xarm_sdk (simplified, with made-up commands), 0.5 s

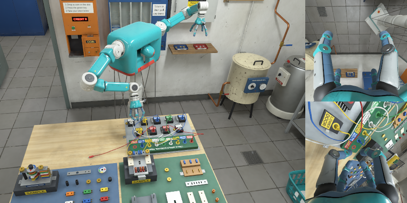R 365 -423 184, 43 -28 -86, 51 -72 48, 30, tips 0 -22 123, 22 0 123, 0 22 123, -21 0 123. L 327 425 534, 0 0 -100, 0 -100 0, 126, tips 0 73 123, 73 0 123, 0 -73 123, -73 0 123. Base. Camera 1132 -1393 1267, -45 66 -60, 81 59 4
right.set_servo_cartesian([365.2, -422.7, 184.3, 150.7, -9.5, 40.5])
right.set_gripper_position(203)
right.move_thumb(0.0, -21.8, 123.0)
right.move_index(21.6, 0.0, 123.3)
right.move_middle(0.0, 21.8, 123.1)
right.move_ring(-21.1, 0.0, 123.0)
left.set_servo_cartesian([327.2, 425.0, 533.8, -180.0, 0.0, 0.0])
left.set_gripper_position(850)
left.move_thumb(0.0, 72.7, 123.1)
left.move_index(72.8, 0.0, 123.1)
left.move_middle(0.0, -72.8, 123.1)
left.move_ring(-72.8, 0.0, 123.1)
base.move(0.0, 0.0, 0.0)

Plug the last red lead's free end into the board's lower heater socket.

right.set_servo_cartesian([333.2, -541.0, 194.6, 166.4, 12.8, 61.9])
right.move_thumb(0.0, -22.3, 122.9)
right.move_index(21.5, 0.0, 123.3)
right.move_middle(0.0, 22.4, 122.7)
right.move_ring(-22.1, 0.0, 122.6)
left.set_servo_cartesian([327.4, 425.2, 533.5, -180.0, 0.0, 0.0])
